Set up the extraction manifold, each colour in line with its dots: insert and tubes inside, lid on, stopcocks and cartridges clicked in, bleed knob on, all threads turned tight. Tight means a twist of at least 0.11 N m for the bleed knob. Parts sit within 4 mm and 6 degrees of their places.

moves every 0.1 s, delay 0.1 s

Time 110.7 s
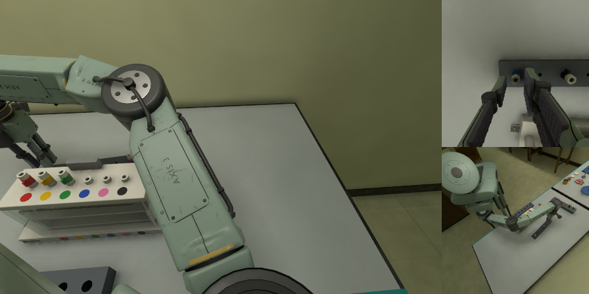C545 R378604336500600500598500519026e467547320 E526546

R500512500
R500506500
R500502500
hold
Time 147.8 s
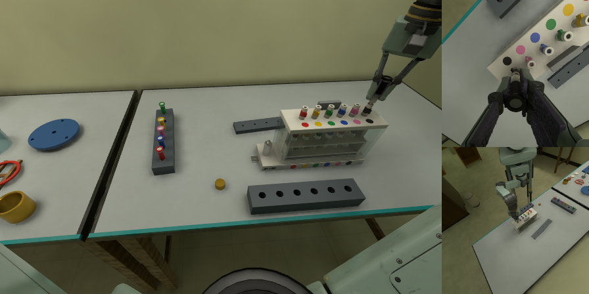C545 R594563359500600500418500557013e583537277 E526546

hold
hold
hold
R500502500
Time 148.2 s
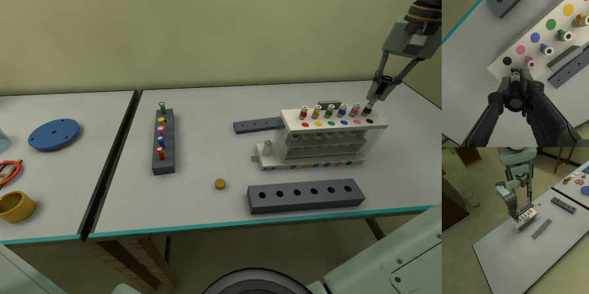C545 R594563359500600500418500557013e583537277 E526546

R500505500
R500512500
R500519501
R500518501
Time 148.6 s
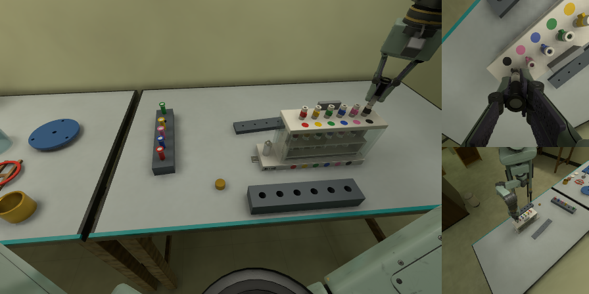C545 R594564359500600501418500557013e584538276 E526546

hold
R501516501
hold
R501515501
R501508501
R501502501499500501515
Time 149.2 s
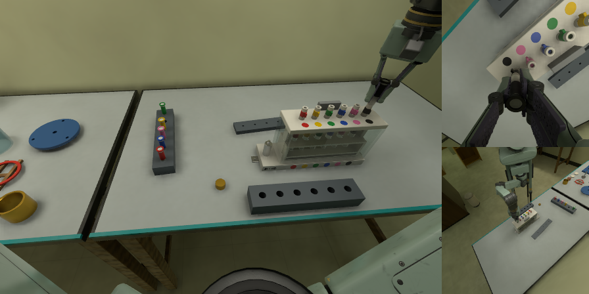C545 R594564359501600501418500557013e584538276 E526546

R500500501
hold
hold
hold
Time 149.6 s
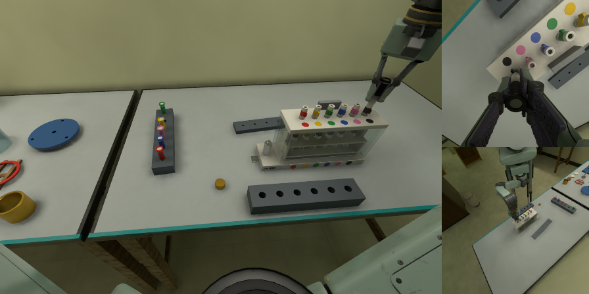C545 R594564359500600500418500557013e583538276 E526546

hold
hold
hold
hold
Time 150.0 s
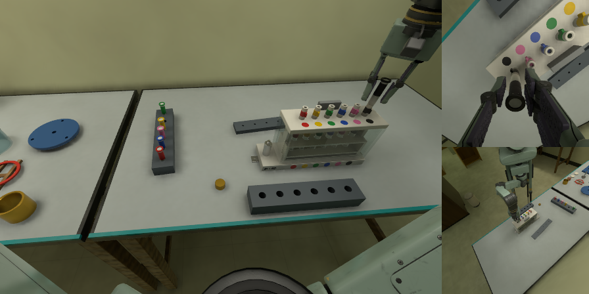C545 R594564359500600500418500557028e583538276 E526546

hold
R505497505
R510494511
R511493517500501500500
R508493519500503500500
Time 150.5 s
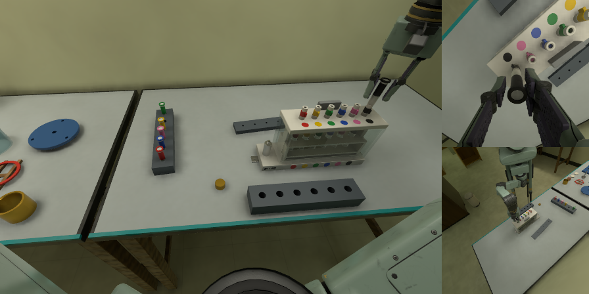C545 R596563361499600500418499557028e582538279 E526546

R500493522500506500500
R489494523500509499504
R477497523500513499500
R467499521500515499500
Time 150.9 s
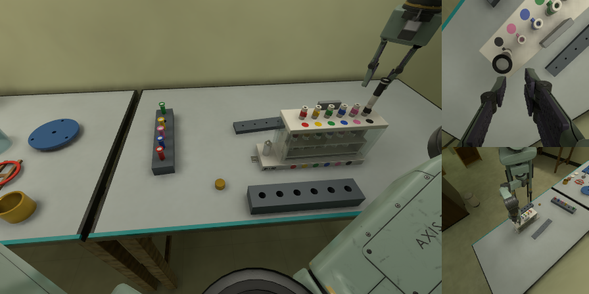C545 R596560370499600500422499563028e575537291 E526546

R458502518500517500500
R451505514500519500500
R444509510500522500500
R438511507500524500500
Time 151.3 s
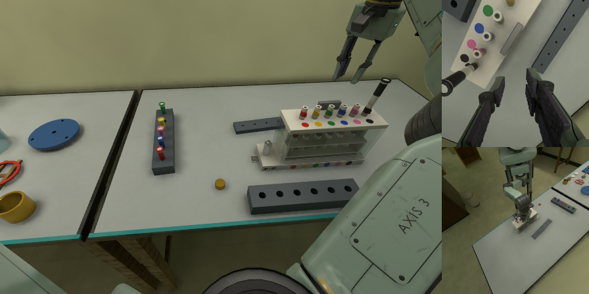C545 R580561377500600500440500580032e571536295 E526546

R434513504500525500500
R432514502501525501500e495494501
R429515499501526501500
R428516496500527501500
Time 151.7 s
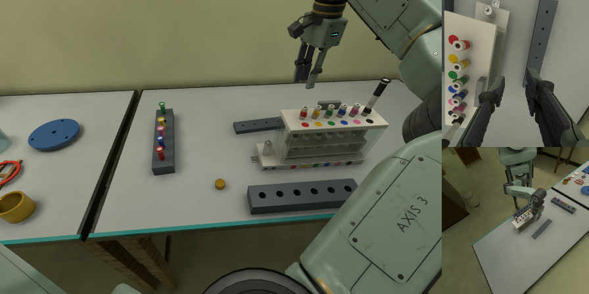C545 R553566379501600500470500596032e570534295 E526546

R429517495500528501500e491504515
R429518494500528501500e489506518
R428518494500528501500e486510523
R429517492500527501500e482507523
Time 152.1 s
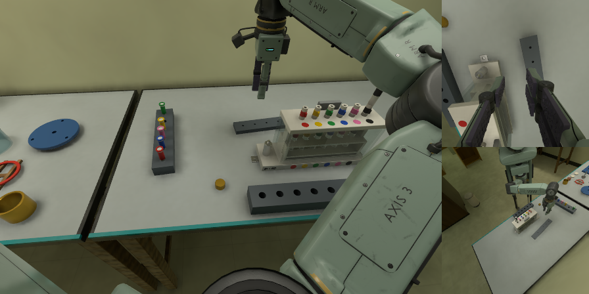C545 R523573377501600500510500600032e566534300 E526546

R428518492500527501500e478508525
R432517491500527501500e476509525
R433517491500527501500e472506525
R437517491500525501500e471508524
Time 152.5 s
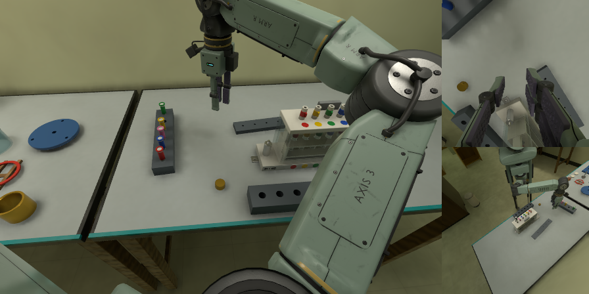C545 R494580373501600500546500589032e556537311 E526546

R441517491500523500500e470511524
R445517492500522500500e468508521
R450515493501520501500e469502516
R457513493501518501500
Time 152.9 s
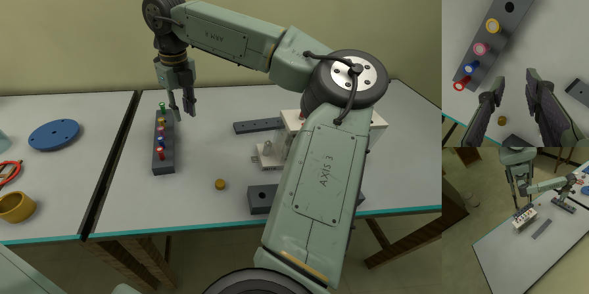C545 R469588369501600500573500568032e543541320 E526546

R466511494500514501500
R473509496500511501500e481506510
R485505498500506500500e490508507
hold
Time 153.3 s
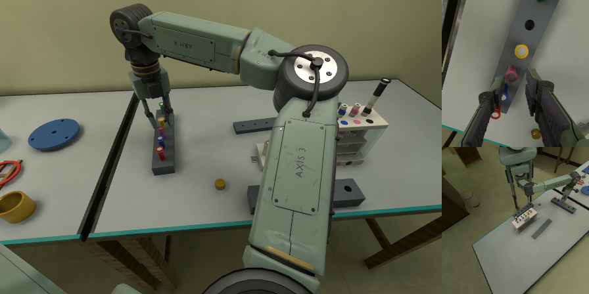C545 R454592367500600500586500551032e533541325 E526546

hold
hold
hold
hold
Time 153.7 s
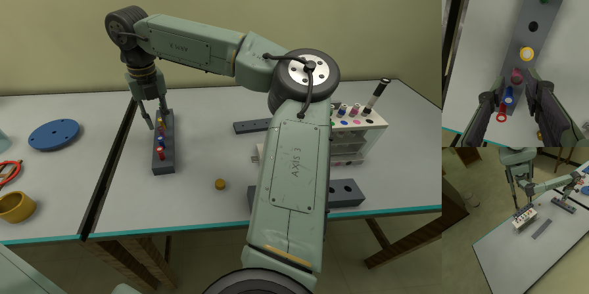C545 R452593366500600500587499550032e532542325 E526546

R501510500
R502520500500500501500
R502526500
R500524500500500500478
R499516500
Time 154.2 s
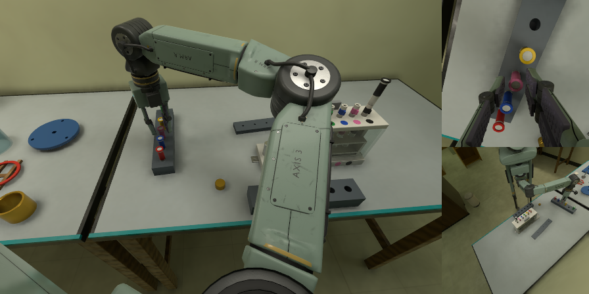C545 R453599366500600500587500550032e534545326 E526546

R499508499
hold
hold
hold
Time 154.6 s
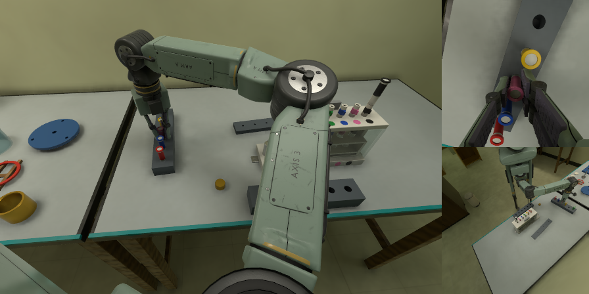C545 R453604366500600500587500550018e534547327 E526546

R500494500
R499487500500499500500
R499480500500500500500
R500477500500502500500
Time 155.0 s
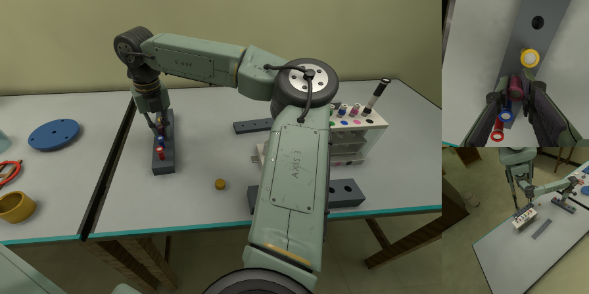C545 R453601366500600500586500550017e534546326 E526546

R505475502500505500500
R511474503500508500500
R520474502500512500500
R529474501500516500500
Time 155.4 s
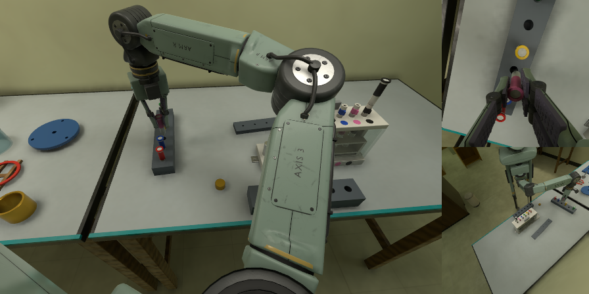C545 R455591367500600500589500545017e534541324 E526546

R539474499500520500500e527497487
R546474498500523500500e531499485
R552475497499525500500e533494479
R557474496499526500500
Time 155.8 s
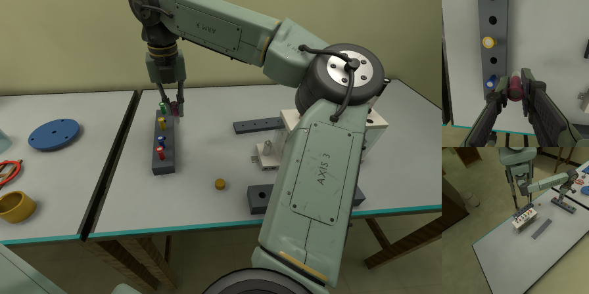C545 R469580367499600501598500519017e544538319 E526546

R561475495499527499500
R565475496500529499500
R570475495500531499500
R573476494500532500500
